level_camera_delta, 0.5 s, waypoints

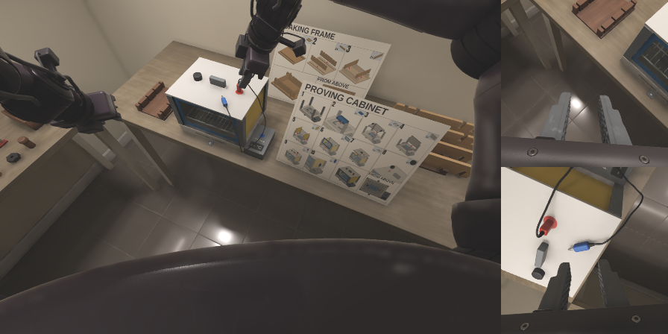R -19 362 486, -34 91 24, -1 25 -97, 30. L -356 384 359, -17 82 55, 96 0 29, 30. Base. Head -6 60. Camera 688, 0 87 49, 100 0 0

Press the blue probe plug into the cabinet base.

R485509498494540505500 L500500500 B500500500 E502499
